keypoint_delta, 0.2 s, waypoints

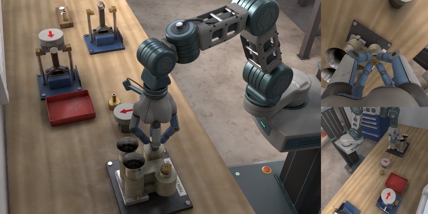R 4 742 729, 0 100 0, 100 0 9, 22, tips 0 -20 157, 21 0 158, 0 21 158, -20 0 158. Camera 875, 2 65 76, 100 -3 0

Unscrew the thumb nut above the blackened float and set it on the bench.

R500497500491500499509500500t500495499i505500499m500506499r493500499
